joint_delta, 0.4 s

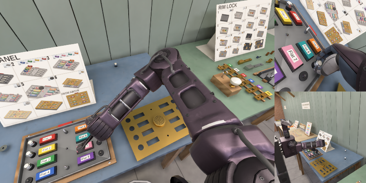R joints 87 15 -120 120 31 -72 105, 408 51 33, 1 -1 -100, 94 34 0, 18, tips 12 23 104, 20 53 105, 5 54 105, -9 36 47, -18 35 43. Torso joints 696. Base. Camera 124 -30 564, 61 -24 -76, -36 -93 0

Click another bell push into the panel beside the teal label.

R520513518517526501490493t500504500i500497500m500496500r500498508l501498507 B500500500
